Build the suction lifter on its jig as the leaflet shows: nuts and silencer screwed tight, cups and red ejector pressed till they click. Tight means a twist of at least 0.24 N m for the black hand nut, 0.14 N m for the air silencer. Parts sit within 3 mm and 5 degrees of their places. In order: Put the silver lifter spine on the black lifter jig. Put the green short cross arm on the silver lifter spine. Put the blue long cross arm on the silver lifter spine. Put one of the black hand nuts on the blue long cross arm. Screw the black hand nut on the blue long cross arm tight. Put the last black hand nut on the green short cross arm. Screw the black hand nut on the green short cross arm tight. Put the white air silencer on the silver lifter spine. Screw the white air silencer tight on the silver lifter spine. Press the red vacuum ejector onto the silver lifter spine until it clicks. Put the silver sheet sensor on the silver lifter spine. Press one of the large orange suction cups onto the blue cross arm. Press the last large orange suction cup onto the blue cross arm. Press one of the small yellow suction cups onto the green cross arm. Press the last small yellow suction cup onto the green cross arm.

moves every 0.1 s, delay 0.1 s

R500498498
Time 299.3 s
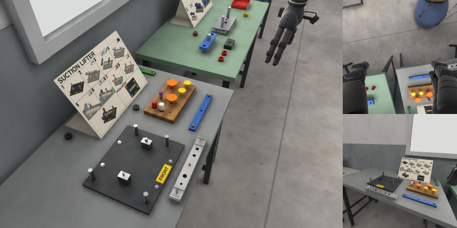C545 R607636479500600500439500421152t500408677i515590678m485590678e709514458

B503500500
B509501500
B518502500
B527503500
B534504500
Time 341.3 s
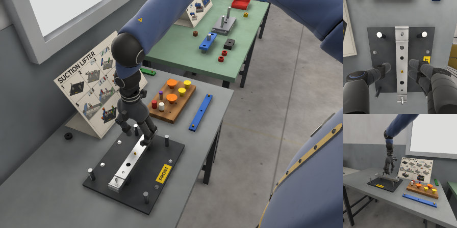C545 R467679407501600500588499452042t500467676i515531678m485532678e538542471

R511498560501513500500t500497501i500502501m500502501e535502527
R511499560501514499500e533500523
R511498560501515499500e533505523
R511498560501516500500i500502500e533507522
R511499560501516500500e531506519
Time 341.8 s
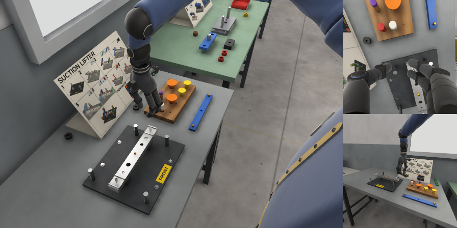C545 R473677441502600500572498431040t500468676i515530678m485531678e559543486

R512499560501516500500e529507517
R512499560501517500500e527508515
R511499560501517500500e524508513
R511499561501518500500e522509512
R511498560501518500500e520510511
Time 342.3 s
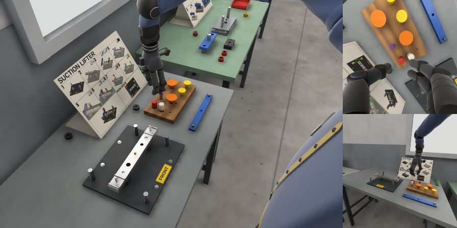C545 R479677476502600499547498411041t500467676i515531678m485531678e576545496

R512498559501517500500e516510509
R512499560502517500500e513510507
R510499560502517500500e509511506
R508499560501517500500e503511504
R502499560501517500500
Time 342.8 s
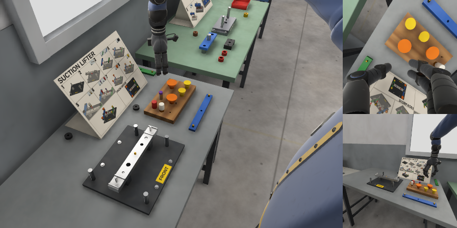C545 R485677511502600499514499401041t500467676i515531678m485531678e585550501

R495501558502516500500
R482503553502515500500
R470504548502515500500
R464506536502513500500
R462506526502510500500
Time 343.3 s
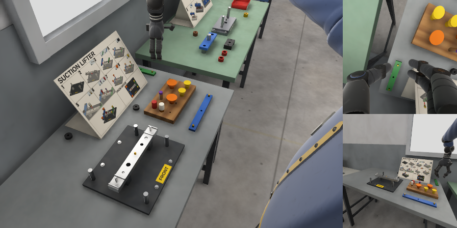C545 R479679542501600498483498401042t500467676i515531678m485531678e573559498

R462509518502509500500
R463515510502509500500
R467522502502509500500e441544464
R476526494502507500500
R486526490502505500500
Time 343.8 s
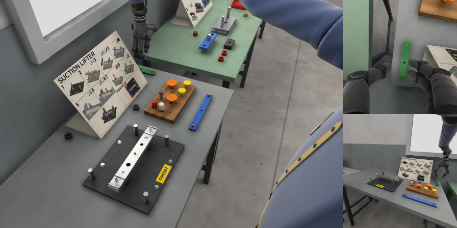C545 R459687553501600498464499407042t500467676i515531678m485531678e543576483

R495521493502503501500
R499514496501502501500
R501507497
R500503495
hold
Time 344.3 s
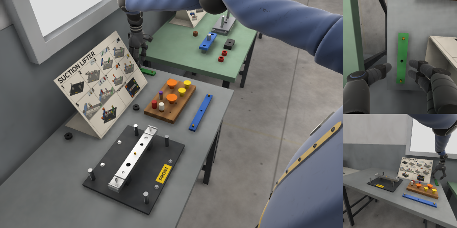C545 R455697551501600499459499409042t500467676i515531678m485531678e537585479

hold
hold
hold
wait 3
R503499497
R504498496
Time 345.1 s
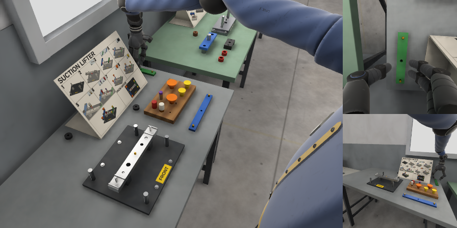C545 R455697551501600499459500409042t500467676i515531678m485531678e538585480

hold
hold
hold
R504506493501499500500t500504500i500496500m500497500
R505513489t500505499i500496499m500496499
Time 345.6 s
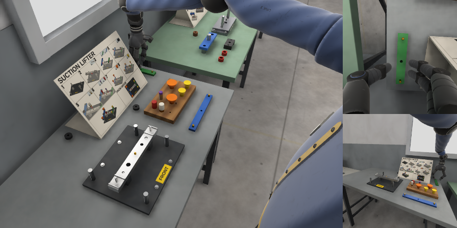C545 R455698550501600500459500409041t500467676i515531678m485531678e539584481

R504516492501500501500t500502500i500497500m500497500
R502516496t500505499i500496499m500495499
R502514497t500512497i500491498m500491498
R501510497t500502500i500498500m500499500
R501504498t500496501i500503501m500503501
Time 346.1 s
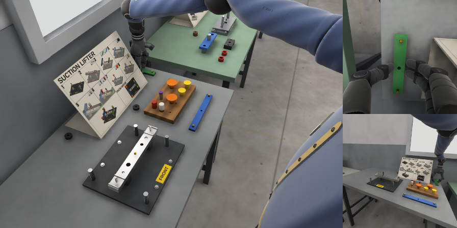C545 R456707548500600501460501408024t500477675i515524677m485524677e542587484

Rt500493503m500505502
Rt500495502i500503501m500503501
Ri500503501m500503501
Rt500496501i500503501m500503501
Rt500496501m500503501
Rt500502501i500498501m500498501
Rt500505500i500496500m500496500
Ri500495500m500495500
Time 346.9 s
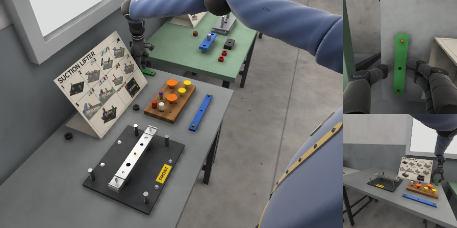C545 R456707548500600501460501408033t500471677i515527678m485526678e542588483

R502503497t500506500i500495500m500494500
R502504497t500501500i500499500m500499500
Rt500509497i500495498m500495498
Rt500516494i500489496m500489496
Rt500522491i500485494m500485494
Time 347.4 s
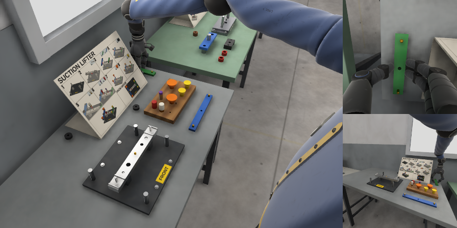C545 R456707548500600501460501408026t500475677i515523678m485523678e542588483

Rt500520492i500485495m500485495
hold
R502502497
R502498497
R502492497
R501484498
R501480498
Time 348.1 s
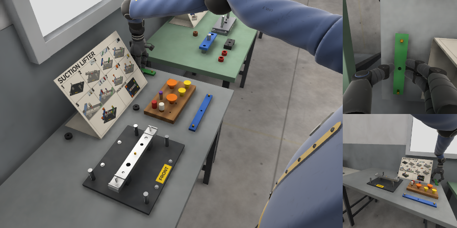C545 R456706548500600501460501408024t500476676i515523677m485523677e543587484

R502485497
hold
hold
hold
hold
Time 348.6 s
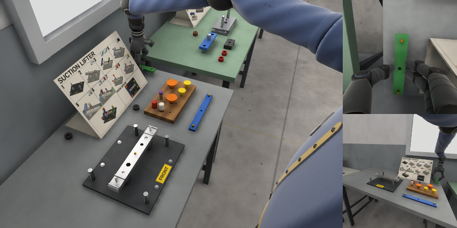C545 R456701548500600501460501408024t500476676i515523677m485523677e544584484

hold
R501497499
hold
hold
hold
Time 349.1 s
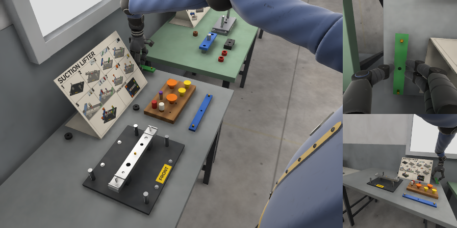C545 R456701548500600501460501408024t500476676i515523677m485523677e543584484

R504492500
R508485503
R516477504
R526472502
R535473494500500500500
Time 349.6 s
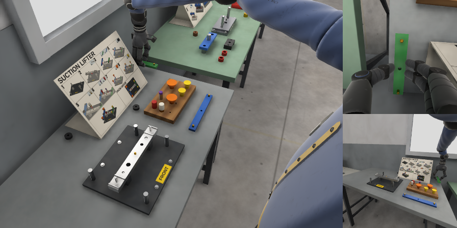C545 R461695550500600501460501409024t500476676i515523677m485523677e548580487

R542479485e550476525
R542485473e551478522
R540491462
R532494451
R520494445
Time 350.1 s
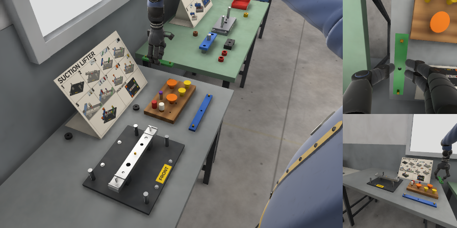C545 R482687538500600502460502408024t500476676i515523677m485523677e579565502

R509493439
R499491437e500494499
R492491437
R488491436
R487491436
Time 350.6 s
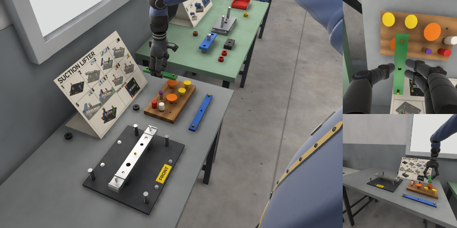C545 R484683505500600502460502409024t500476676i515523677m485523677e588560504

R487491437500499500500e478496492
R487491436e476496491
R488491437e475497490
R488491438e472496488
R488490438e467484482
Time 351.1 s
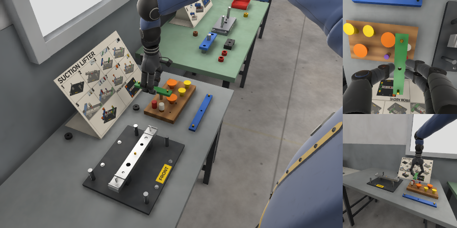C545 R478679471500600503460503408024t500476676i515523677m485523677e577558500

R488490438e467480480
R488491438e467490481
R488492440e468498482
R490493445e470502483
R492497453e474503485
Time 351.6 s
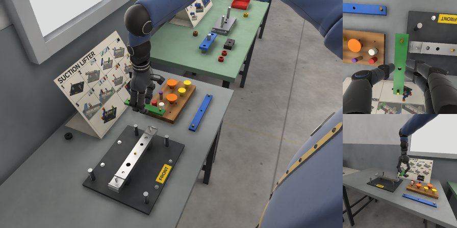C545 R471675438500600503460503408024t500476676i515523677m485523677e559550489

R494501465
R496504478
R498506489
R500505495
R500502498500500500500
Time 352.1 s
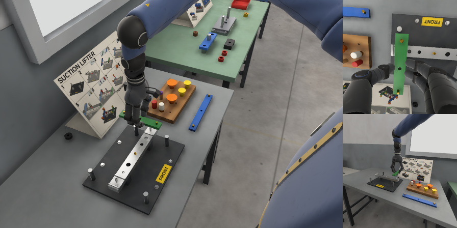C545 R469677424500600502460502408024t500476676i515523677m485523677e549552483

hold
R500498498
hold
hold
hold
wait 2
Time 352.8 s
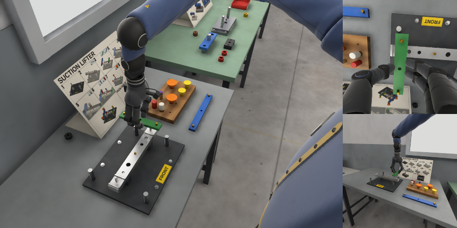C545 R469678424500600502460502408024t500476676i515523677m485523677e549552483

R500499499
R499499499
hold
hold
R510500497
R520501496
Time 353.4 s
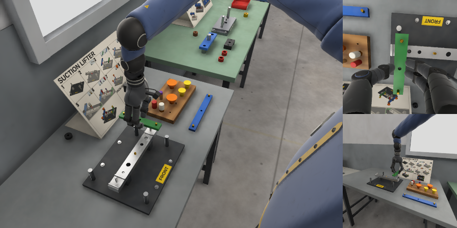C545 R469678424500600502460502408024t500476676i515523677m485523677e548553483

R521502496500501500500
R518504496
R511506497
R505507498e501506502
R502508498e500504501
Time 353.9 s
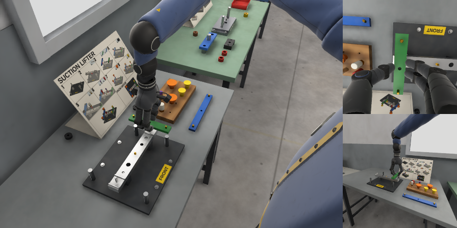C545 R478681423500600502460502409024t500476676i515523677m485523677e553555487

R501509498
R501508499
R501508499
R500508499
R500507499
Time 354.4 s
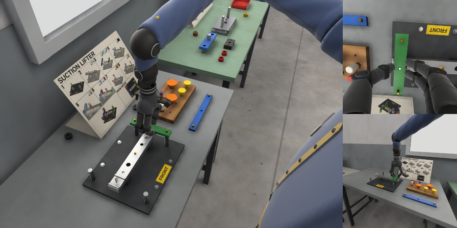C545 R478687423500600502460502409024t500476676i515523677m485523677e552558487

R500504498
R500500498
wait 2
Rt500510497i500493498m500493498
Rt500501500i500499500m500499500
Rt500499500i500502500m500502500
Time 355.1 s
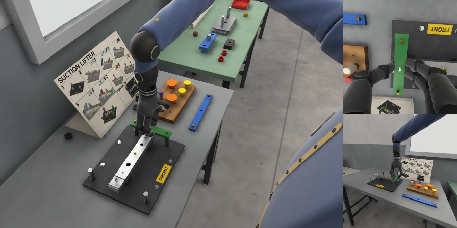C545 R478689423500600502460502409024t500476676i515522677m485522677e552559487

Rt500498499i500503500m500503500
Rt500497499i500504500m500503500
Rt500497500i500503500m500503500
Rt500497500m500503500
Rt500498501i500502501
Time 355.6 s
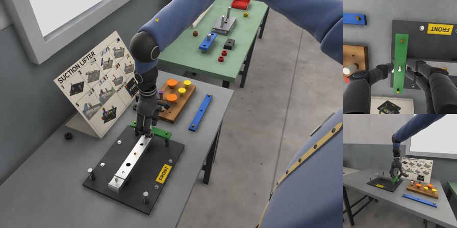C545 R478689423500600502460502409032t500472676i515527677m485526677e551559487

hold
Rm500501501
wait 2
R500493499
R501486500500501500500
R504478506500504500500
R508474515500509500500t500497500i500503500m500503500e520486509
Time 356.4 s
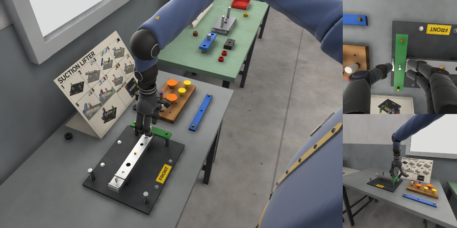C545 R478686423500600502459502409036t500470677i515528678m485529678e552558487

R515476527500516500500e531488515
R521482537500523500500e540494520
R527491543500528500500e545501522
R531499545500532500500e544493517
R536505541500535500500e545494516
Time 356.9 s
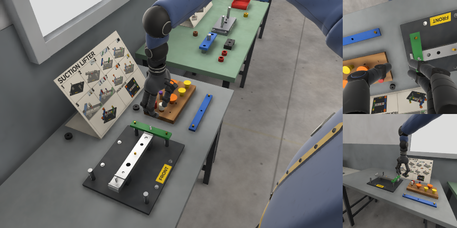C545 R486676438500600502434501425042t500467677i515531678m485531678e571553496

R541507535500537500500e550507519
R546512528500537500500e551517519
R549515524500537499500e551519517
R549516519500535499500e551521515
R548519516500532500500e551521512
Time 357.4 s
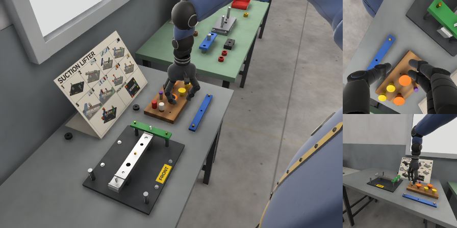C545 R511682460500600501400500491042t500467677i515531678m485532678e599556506

R542520512500526500500
R534520509500521500500
R521518505500514499500e523522505
R511515502500508499500e511519503
R504510500
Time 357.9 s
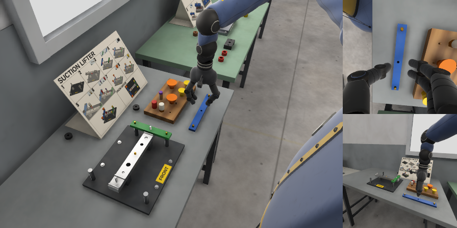C545 R531693467500600500407500537042t500467677i515531678m485532678e620567510

R501506499
hold
R501500499
hold
hold
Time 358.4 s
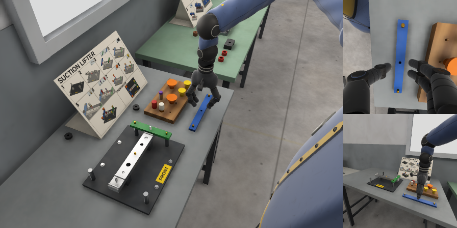C545 R533697468501600500408501539042t500467677i515531678m485532678e621570511

hold
R499507499501501501500t500503499i500498499m500498499
R499516500t500509498i500493498m500493498
R500519500t500503499i500498499m500497499
R500517499t500508498i500493499m500493499
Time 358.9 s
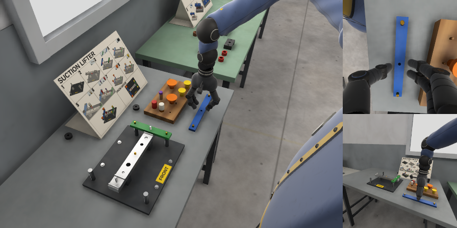C545 R532702468500600501408500540033t500472676i515527677m485528677e620572511

R500514498t500501501i500500501m500500501
R500509498t500506499i500496500m500496500
R500504498t500496502i500503501m500502501
Rt500495501m500502501
R501502499t500494502i500503501m500503501
